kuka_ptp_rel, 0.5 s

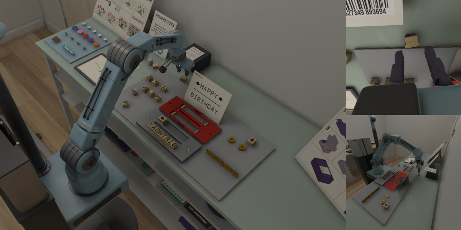R joints -4 36 8 82 -22 59 -13, 668 89 61, 21 2 -98, 17 -99 1, 34. Torso joints 343. Camera -190 -774 1087, 46 49 -74, 73 -68 0

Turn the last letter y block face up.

PTP_REL {A1 0.14, A2 1.81, A3 -0.08, A4 0.94, A5 1.03, A6 -3.77, A7 1.54}
